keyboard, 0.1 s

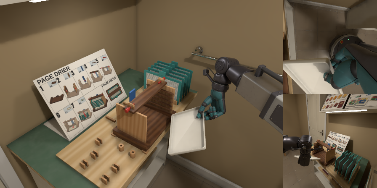R 256 559 637, -71 61 -35, 64 77 4, 0, tips 15 40 122, 23 55 121, 7 54 123, -7 29 64, -17 31 56. Base. Camera 695, 1 57 82, 100 -2 0

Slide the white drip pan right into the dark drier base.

> a1 f5 s1 k1 e4 j1
